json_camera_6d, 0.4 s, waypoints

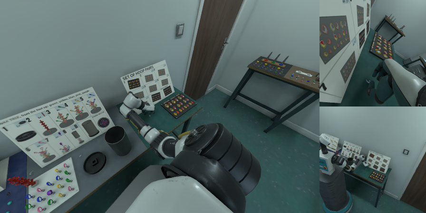R -81 51 816, 0 68 73, 87 -36 33, 4, tips 18 33 107, 18 61 107, 6 43 74, -10 41 66, -22 39 60. Base. Head -48 47. Camera 664, 1 -68 -74
{"arm": {"position": [-0.081, 0.051, 0.816], "rotation": [-0.488, -0.642, 0.591, 0.873, -0.356, 0.333], "gripper": 0.004, "thumb": [0.018, 0.033, 0.107], "index": [0.018, 0.061, 0.107], "middle": [0.006, 0.043, 0.074], "ring": [-0.010, 0.041, 0.066], "little": [-0.022, 0.039, 0.060]}, "base": [0.000, 0.000, 0.000], "head": [-0.846, 0.819]}

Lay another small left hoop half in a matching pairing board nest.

{"arm": {"position": [-0.079, 0.074, 0.841], "rotation": [-0.481, -0.647, 0.591, 0.876, -0.348, 0.333], "gripper": 0.004, "thumb": [0.018, 0.033, 0.107], "index": [0.018, 0.061, 0.107], "middle": [0.006, 0.043, 0.074], "ring": [-0.010, 0.041, 0.066], "little": [-0.021, 0.039, 0.060]}, "base": [0.000, 0.000, 0.000], "head": [-0.845, 0.819]}
